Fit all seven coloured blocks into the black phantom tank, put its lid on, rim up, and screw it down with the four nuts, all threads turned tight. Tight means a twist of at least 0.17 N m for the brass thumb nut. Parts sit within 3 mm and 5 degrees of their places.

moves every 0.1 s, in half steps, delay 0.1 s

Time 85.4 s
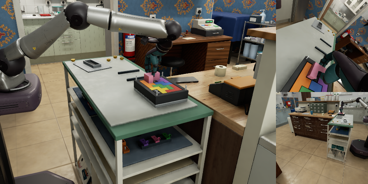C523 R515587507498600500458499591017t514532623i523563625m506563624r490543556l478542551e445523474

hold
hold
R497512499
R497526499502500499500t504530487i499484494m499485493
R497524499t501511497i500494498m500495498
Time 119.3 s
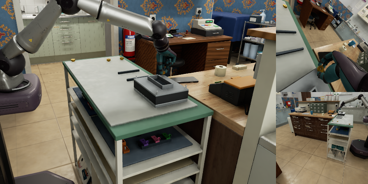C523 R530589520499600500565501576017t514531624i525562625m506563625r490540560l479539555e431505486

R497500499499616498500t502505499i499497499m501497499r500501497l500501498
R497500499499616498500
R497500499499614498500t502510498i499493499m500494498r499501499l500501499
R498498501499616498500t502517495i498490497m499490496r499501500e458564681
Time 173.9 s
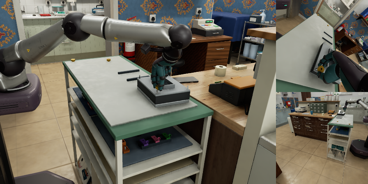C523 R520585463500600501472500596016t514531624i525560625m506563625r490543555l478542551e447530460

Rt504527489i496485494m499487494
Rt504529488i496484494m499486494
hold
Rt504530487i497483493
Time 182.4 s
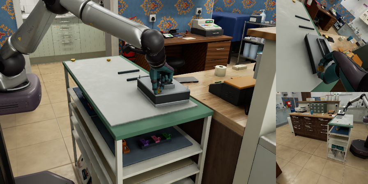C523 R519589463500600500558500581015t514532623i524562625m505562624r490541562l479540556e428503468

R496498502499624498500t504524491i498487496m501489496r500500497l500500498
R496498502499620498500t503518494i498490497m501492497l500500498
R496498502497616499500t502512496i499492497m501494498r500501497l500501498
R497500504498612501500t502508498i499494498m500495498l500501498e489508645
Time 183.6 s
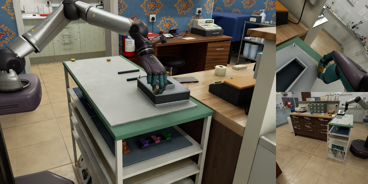C523 R519589464501600502535501406016t515531624i525562625m506562625r490543556l478542551e430529531

R501498502499624503500t502514496i498492498m500494498
R499498503499620503500t502511497i499493498m500495498
R498498501499608503500t503509497m500495498
R498500501500584504500t503507498i499494498m500496498
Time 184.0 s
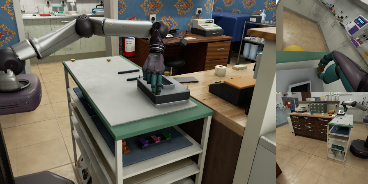C523 R519589464502600500455500411017t514531624i524563626m506563625r490543556l478542551e445542519

Rt503506498i499495498
R496498502502502504500t501504499i499497499m500498499e507510492
R497496504501456502500t500501500i500500501m500500501e473492551
R497496504500418500500t500499500i500502500m500502500
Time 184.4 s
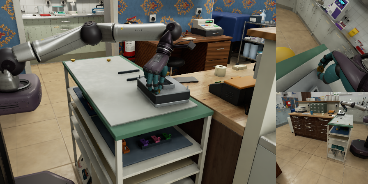C523 R519589464500600500446500416019t515530624i524564626m506563625r490543556l478542551e447544515

R497496504500392500500t500497500i500504500m500504500
R496496502498378501500t500494500i500506499m500506499r500499502l500499501e413436587
R496496500498372501500i500506499m500506499r500500504l500498503
R495498498497370499500i500503500m501503500r500499504l501497504
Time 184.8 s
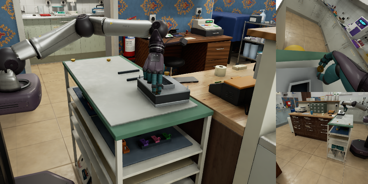C523 R519588464501600501502501400028t515526624i524569625m506568625r490542557l478541552e434533530

R495500498497370499500r500498507l501499505
R496502500497372499500i500499500e439364426
R496502500497376499500r500499504l500500503
R497502499497380499500r500500502
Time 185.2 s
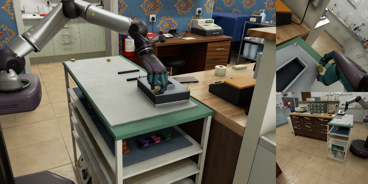C523 R519589464499600502571502430032t515524624i524570625m507570625r490540564l479540557e422510520

R497498499498384496500l500500502
R500492500500386496500
R500488500500384496500e494464332
R503488501500378496500e513494358
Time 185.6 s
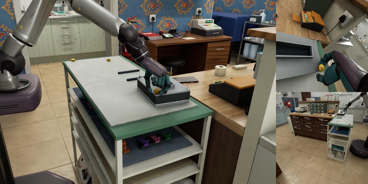C523 R518590464498600500600502491032t515524624i524570625m507570625r490540566l478539559e419496489

R503490501501374497500
R502494499503372496500
R502496499504370498500
R501496497504370498500
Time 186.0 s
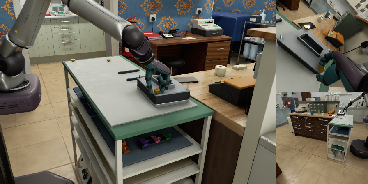C523 R519589464499600499579501561032t515524624i524570625m507570625r490540566l478539559e426501470

R501498497502368499500
R498498496503370501500
R498500496503380501500e587616471
R498500496501394502500
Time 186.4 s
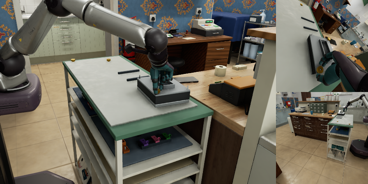C523 R519588464501600499513501599032t515524624i524570625m507570625r490540566l478539559e439517461

R496500497501424502500
hold
hold
hold
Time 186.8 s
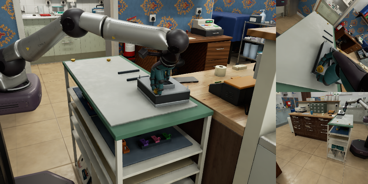C523 R519589463500600500472500596032t515524624i524570625m507570625r490540566l478539559e446528460

hold
Rt500503500i500497500m500497500
R496498502500502500500t500504500i500496500m500495500
Rt500504500i500496500
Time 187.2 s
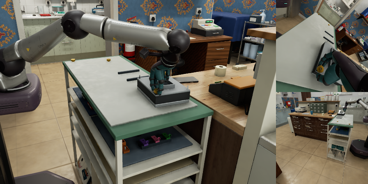C523 R519589463500600500472500596029t515525624i524568625m507569625r490540566l478539559e446528460

R498498501500506500500t500504500i500496500m500495500
R497500499500514500500t500503500i500496500
R497500499500526500500t500501500i500499500m499500500
R496498500499550498500t502515496i499493498m499493497r500500499l501500499
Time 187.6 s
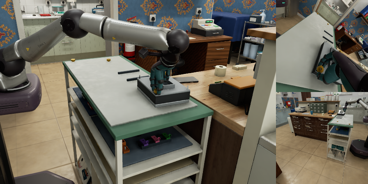C523 R519589463500600500477500597021t515528624i524564625m507564625r490540566l478539559e445526460

R497498499499576498500t504531487i498486495m499485493r500500497l501500497
R496496500499600498500t505536483i497483493m499483492
R496496502502614499500t504531486i497485494m500486493r500500497
R495496503502622499500t504530487i497484494m500485493r500500497l500500498e422408550
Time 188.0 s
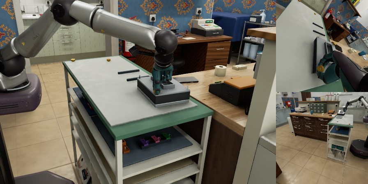C523 R519589463500600500524500597015t515532623i524563625m505562624r490540563l479540557e434510463

R496496502500624500500t504531486i498483494l501500498
R496496502499624498500t504529488i498485495m499486494r500500497l501501498
R496496502499624498500t504525490i498488496m499488495r500500497l500501498
R496496502499622498500t504520493i498491497m500491497l500500498
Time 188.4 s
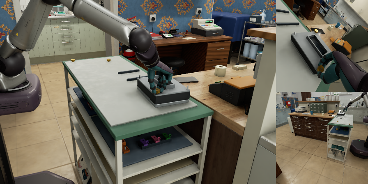C523 R519589463499600500584500554015t514532624i524562625m506562624r490540560l479540554e422498474

R496498502499618498500t503514496i498493498m501493498r500501497l500500498
R496500502497612499500t503512497i498494498m501494498l500501498e487506646
R497500504498610501500t503510498i498494499m500494498
R497500504498610501500t502509498i499494499r499501499l500501499
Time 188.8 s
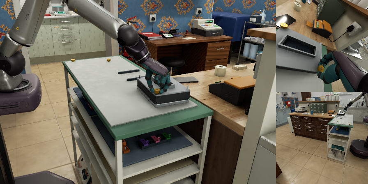C523 R519589464499600501599501486017t515532624i524564625m507563625r490541557l479541552e419497497

R499498503497614499500t502511497i499492498r499502499
R500496504496616500500t502510497e537638676
R500496504496620500500t501509497i498493498
R500496504496624502500i498494498m500495498
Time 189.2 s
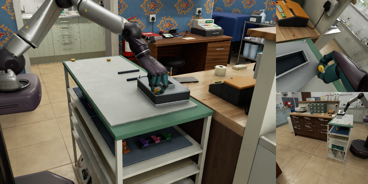C523 R519589464500600502567501426017t515531624i524563625m506563625r490542556l478542551e425517526

R500498504498626501500
R501498502498626501500t502513496i499492497m500493497
R501498502499624503500t503516495i499491497m499491497
R498498501499620503500t503518494i498490497m499490496e592576413
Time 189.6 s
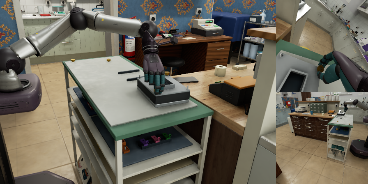C523 R519589464502600501488501401017t514531624i524563625m506563625r490542556l478542551e438537527

R498498501499608503500t504519494
R498498501500584504500t504518494
hold
R496498502503502501500t502510497i499494498m500495498
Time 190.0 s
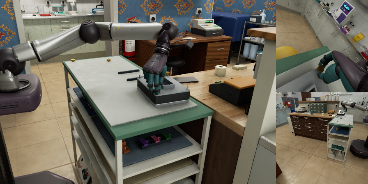C523 R519589464501600499441500419017t515532624i523563625m506563625r490542556l478542551e449545512

R496496502503456501500t500501500i500499500m500499500
R496496502500418500500t499498500i500502500m500502500
R496496502500392500500t499496500i500504500m500504500e425456600
R496496502498378501500t499495500i500505500m500506500r500499502l500499501
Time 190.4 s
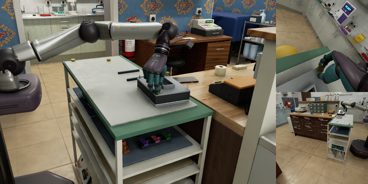C523 R519589464501600501465501406021t515530624i524565626m505565625r490542556l478542551e441540524

R496496500498372501500t500495500i500505500m501506500r500499504
R495496498497370499500i500502500m501503500l501498505
R495498498497370499500r500499506l501499504
R496500497497372499500
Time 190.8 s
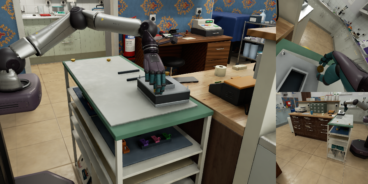C523 R519588464500600502539502408031t515525624i524570626m506570625r490541560l478540554e427522529

R497502499499376498500r500499505l500500502
R497500499499380498500r500500502
R497496499498386496500r500500502l500500502e470402320
R500492500500388496500
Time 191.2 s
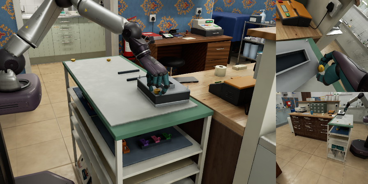C523 R518590464498600501591502459031t515524624i524570626m506570625r490540565l478540557e420500504

R500490500500386496500l500500502
R502490499500382496500e511492357
R502490499502376495500e530516381
R502492499503372496500
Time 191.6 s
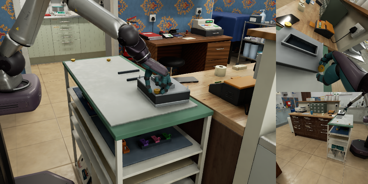C523 R518589464498600499597502526031t515524624i524570626m506570625r490540566l478540559e421496478

R502494499504370498500
R501496497504370498500
R500498496504370498500
R500500496502370499500
